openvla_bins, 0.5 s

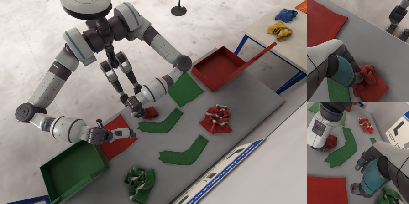R -188 237 1015, 7 42 90, 98 -20 2, 40, tips 21 28 153, 30 88 154, 6 88 154. L -78 90 1200, 63 21 75, 75 -43 -50, 0, tips 20 -48 154, 25 -68 155, 5 -64 154. Base. Camera 1988, -7 -42 -90

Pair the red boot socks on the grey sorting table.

128 128 128 128 128 128 86 128 128 128 128 128 128 128 128 128 122 130 129 128 127 130 0 128 128 128 128 128 128 128 128 128 128 128 128
